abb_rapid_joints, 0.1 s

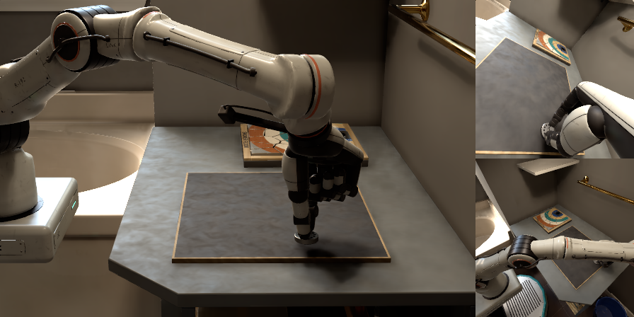R joints 38 50 49 -1 111 -143, 654 -304 51, 0 0 -100, 40 92 0, 0, tips 22 51 176, 23 81 178, 9 63 92, -14 59 81, -31 59 73. Torso joints 381. Base. Camera 520 -1418 535, 2 95 -32, 100 -2 0
MoveAbsJ [37.8,50.2,48.7,-0.7,111.5,-143.2], vmax, fine, tool0;
g_MoveTo 0.0;
Set_thumb [21.5,50.5,176.0];
Set_index [22.7,80.8,177.7];
Set_middle [9.1,62.7,92.1];
Set_ring [-13.9,58.6,81.1];
Set_little [-30.9,59.1,73.4];
Set_torso [381.2];
Set_base [0.0,0.0,0.0];

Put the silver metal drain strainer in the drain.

MoveAbsJ [36.3,47.9,49.8,-0.6,111.7,-141.5], vmax, fine, tool0;
g_MoveTo 0.1;
Set_thumb [22.6,60.9,173.0];
Set_index [23.9,71.9,174.8];
Set_middle [9.0,63.7,88.9];
Set_ring [-14.0,60.5,79.7];
Set_little [-30.7,59.5,72.1];
Set_base [-0.1,0.2,0.0];
